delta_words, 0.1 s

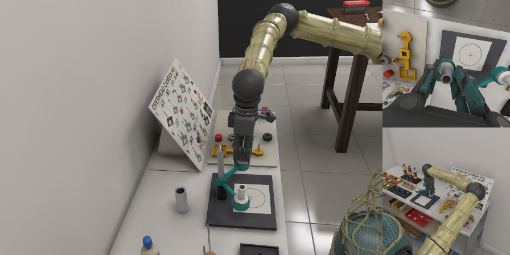R 112 615 778, -5 100 3, -29 2 -96, 33. Camera 1529, -4 55 83, 100 8 0

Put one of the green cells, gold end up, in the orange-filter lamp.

R up 8 near 1
